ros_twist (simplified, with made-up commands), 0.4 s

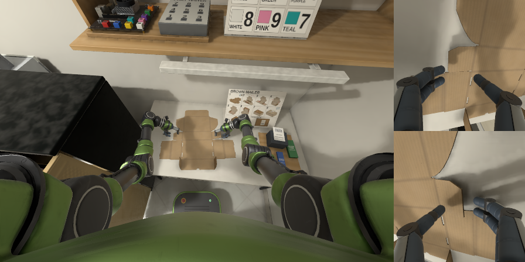R 588 -185 34, -1 28 -96, 1 -96 -28, 52, tips 0 -36 145, 12 34 146, -12 34 147. L 583 178 73, 0 -27 -96, 1 -96 27, 53, tips 0 35 145, 12 -35 147, -12 -35 147. Base. Head 0 60. Camera 101 1 950, 50 0 -87, 0 -100 0

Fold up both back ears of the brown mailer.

right_twist: {linear: {x: 0.001, y: 0.000, z: -0.001}, angular: {x: 0.00, y: 0.00, z: 0.00}}
right_gripper: {position: 0.052}
right_thumb: {thumb_x: 0.000, thumb_y: 0.000, thumb_z: 0.000}
right_index: {index_x: 0.000, index_y: 0.000, index_z: 0.000}
right_middle: {middle_x: 0.000, middle_y: 0.000, middle_z: 0.000}
left_twist: {linear: {x: 0.002, y: 0.001, z: -0.062}, angular: {x: -0.02, y: 0.00, z: 0.00}}
left_gripper: {position: 0.053}
left_thumb: {thumb_x: 0.000, thumb_y: 0.000, thumb_z: 0.000}
left_index: {index_x: 0.000, index_y: 0.000, index_z: 0.000}
left_middle: {middle_x: 0.000, middle_y: 0.000, middle_z: 0.000}
cmd_vel: {linear: {x: 0.000, y: 0.000}, angular: {z: 0.000}}
head: {pan: 0.00, tilt: 0.00}
